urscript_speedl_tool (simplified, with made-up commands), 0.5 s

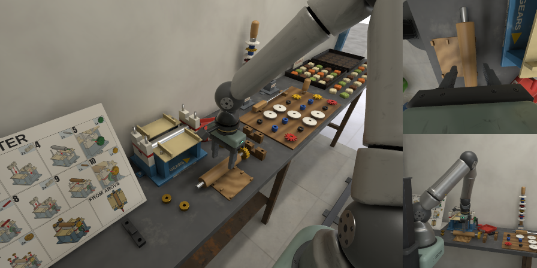R 80 506 514, 0 100 0, -69 0 72, 57. Base. Camera 569, 1 62 78, 100 -2 0

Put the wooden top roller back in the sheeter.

speedl(in_tool([0.001, -0.003, 0.072, 0.00, 0.00, 0.00]), a=5)
rq_move(122)
set_base([0.000, 0.000, 0.000])
